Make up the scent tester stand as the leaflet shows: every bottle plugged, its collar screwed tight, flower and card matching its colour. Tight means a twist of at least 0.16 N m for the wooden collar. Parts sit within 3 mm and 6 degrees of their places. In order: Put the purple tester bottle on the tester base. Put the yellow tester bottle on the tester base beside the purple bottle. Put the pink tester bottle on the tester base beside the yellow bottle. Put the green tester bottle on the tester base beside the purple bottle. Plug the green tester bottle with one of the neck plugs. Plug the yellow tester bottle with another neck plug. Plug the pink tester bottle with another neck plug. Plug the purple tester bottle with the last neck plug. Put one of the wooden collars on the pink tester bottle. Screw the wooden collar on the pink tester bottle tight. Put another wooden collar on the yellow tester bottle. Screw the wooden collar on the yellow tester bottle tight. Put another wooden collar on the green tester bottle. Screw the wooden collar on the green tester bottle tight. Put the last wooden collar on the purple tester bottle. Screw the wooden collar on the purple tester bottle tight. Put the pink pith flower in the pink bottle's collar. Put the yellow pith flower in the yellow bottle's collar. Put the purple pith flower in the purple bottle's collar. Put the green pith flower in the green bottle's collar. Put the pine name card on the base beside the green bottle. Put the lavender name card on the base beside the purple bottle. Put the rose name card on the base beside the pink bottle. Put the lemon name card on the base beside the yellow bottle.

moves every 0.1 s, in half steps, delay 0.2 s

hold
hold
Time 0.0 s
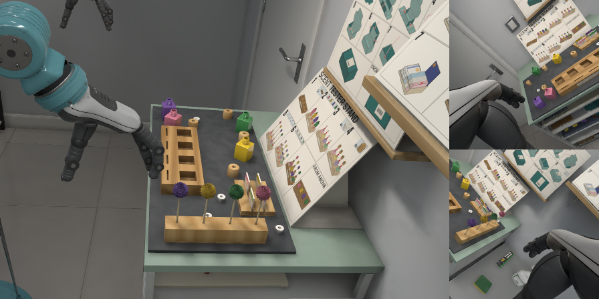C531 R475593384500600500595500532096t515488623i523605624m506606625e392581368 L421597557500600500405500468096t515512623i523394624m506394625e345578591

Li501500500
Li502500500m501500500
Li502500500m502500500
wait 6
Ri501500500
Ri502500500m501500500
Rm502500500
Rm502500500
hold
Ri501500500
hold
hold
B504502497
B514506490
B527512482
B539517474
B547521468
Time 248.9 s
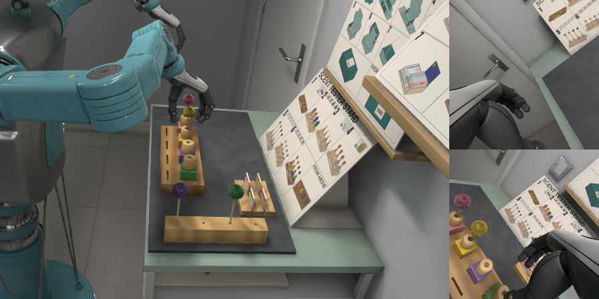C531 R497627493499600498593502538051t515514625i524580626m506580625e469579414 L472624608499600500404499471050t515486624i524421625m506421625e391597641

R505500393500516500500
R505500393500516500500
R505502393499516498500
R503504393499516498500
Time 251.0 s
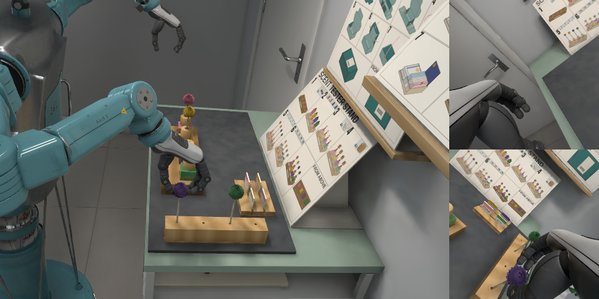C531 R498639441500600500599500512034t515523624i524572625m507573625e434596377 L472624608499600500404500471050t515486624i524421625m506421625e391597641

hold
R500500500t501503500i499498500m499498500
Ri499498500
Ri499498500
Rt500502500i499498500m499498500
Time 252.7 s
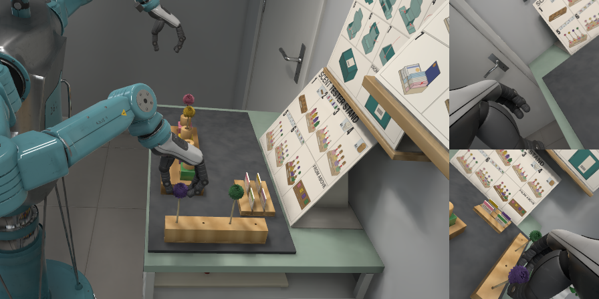C531 R498640441500600500599500512028t515525625i521569625m504568625e434596376 L472624608499600500404500471050t515486624i524421625m506421625e391597641

R500478500
R500470500e503486501
R500464500e505484502
R500460500e504486505
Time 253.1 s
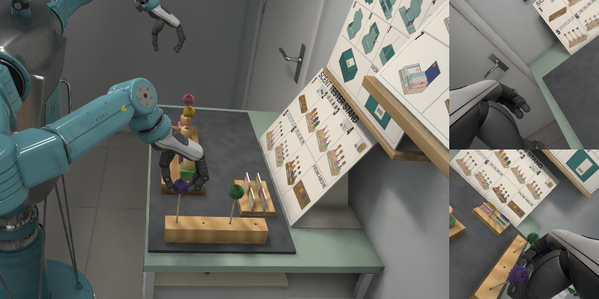C531 R498637441500600500599500512028t515525625i521569625m504568626e434595377 L472624608499600500404500471050t515486624i524421625m506421625e391597641

R501458504e507486506
R503456512e512480508
R502462538498498501500
R505470567
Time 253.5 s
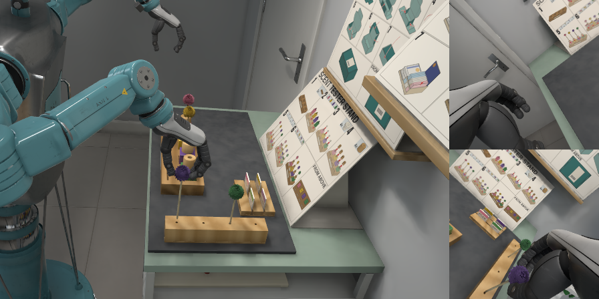C531 R499628442500600500599500512028t515525625i521569625m504568626e435592377 L472624608499600500404499471050t515486624i524421625m506421625e391597641

R508474591500496500500
R510476606499494498500
R509476610500494500500e574452578
R508476611500494500500
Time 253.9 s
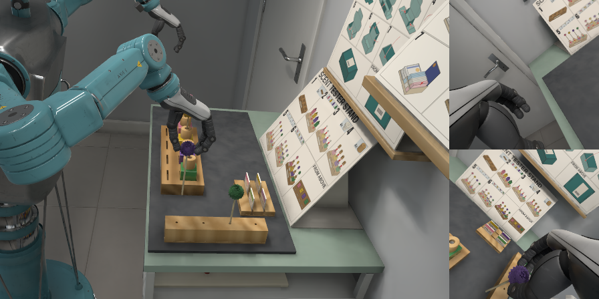C531 R500621457500600500599500515028t515525625i521569625m504568626e446585385 L472624608499600500404500471050t515486624i524421625m506421625e391597641

R508474611502494499500
R509476610502494499500
R509476610
R509476608500496500500e534466596
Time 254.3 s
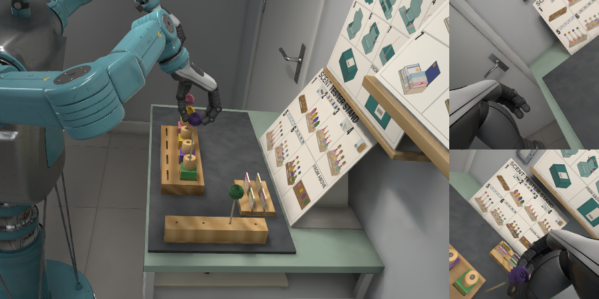C531 R502616481500600500598500519028t515525625i521569625m504568626e461576402 L472624608499600500404500471050t515486624i524421625m506421625e391597641

R507478598499494498500
R506484586501494497500
R506502558
R504516531
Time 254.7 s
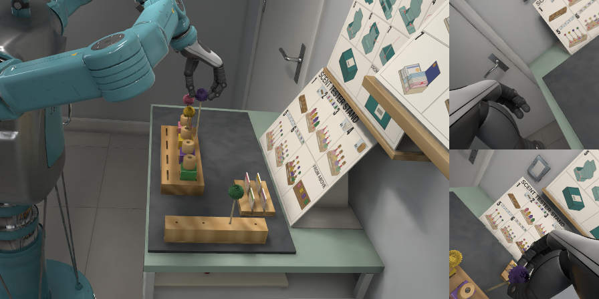C531 R504611503500600499597501522028t515525625i521569625m504568626e469570423 L472624608499600500404500471050t515486624i524421625m506421625e391597641

R500516511
hold
hold
hold
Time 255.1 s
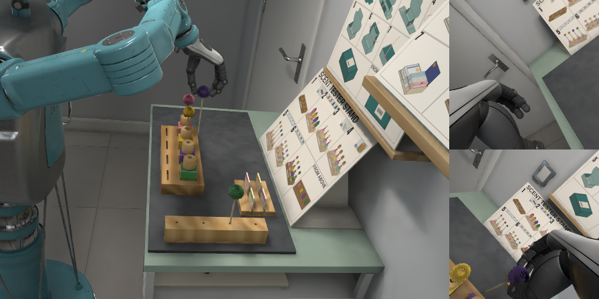C531 R505613510500600500597500523028t515525625i521569625m504568626e472570431 L472624608499600500404500471050t515486624i524421625m506421625e391597641

R488504498
R477510496497500499500
R473510496
R474510495496500500500
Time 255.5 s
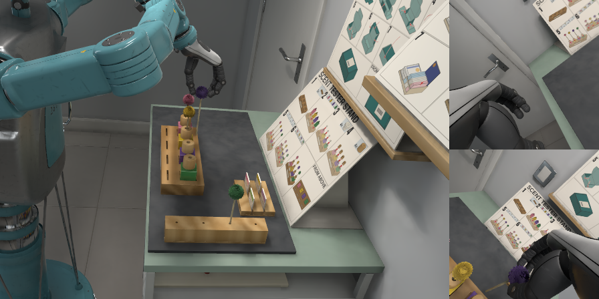C531 R503614509500600500597500523028t515525625i521569625m504568626e472570431 L472624608499600500404499471050t515486624i524421625m506421625e391597641

R484510498
R494512500
R500514500
R502512499
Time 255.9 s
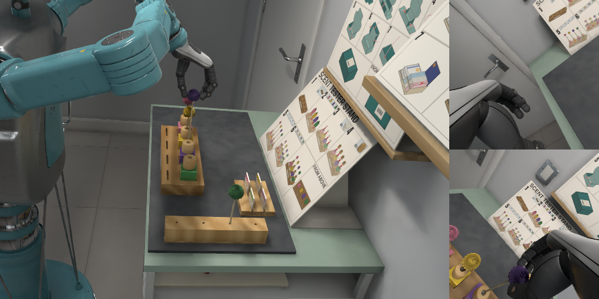C531 R499616509501600497597500523028t515525625i521569625m504568626e472570430 L472624608499600500404500471050t515486624i524421625m506421625e391597641

R500510500
R500510500
hold
hold
